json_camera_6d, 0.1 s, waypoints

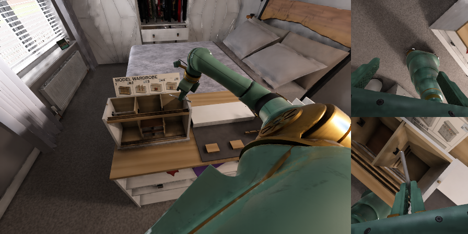R 28 -94 654, -28 55 78, 48 -63 61, 7. L -439 244 249, 0 69 72, 73 -49 47, 110. Base. Head -43 46. Camera 1482, 0 -69 -72
{"right": {"position": [0.028, -0.094, 0.654], "rotation": [-0.830, -0.551, 0.089, 0.482, -0.626, 0.613], "gripper": 0.007}, "left": {"position": [-0.439, 0.244, 0.249], "rotation": [-0.680, -0.531, 0.506, 0.733, -0.491, 0.470], "gripper": 0.110}, "base": [0.000, 0.000, 0.000], "head": [-0.749, 0.806]}

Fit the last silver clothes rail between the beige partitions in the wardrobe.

{"right": {"position": [-0.075, -0.099, 0.659], "rotation": [-0.904, -0.426, -0.038, 0.297, -0.690, 0.660], "gripper": 0.000}, "left": {"position": [-0.439, 0.244, 0.249], "rotation": [-0.680, -0.528, 0.508, 0.733, -0.491, 0.471], "gripper": 0.110}, "base": [0.000, 0.000, 0.000], "head": [-0.747, 0.807]}
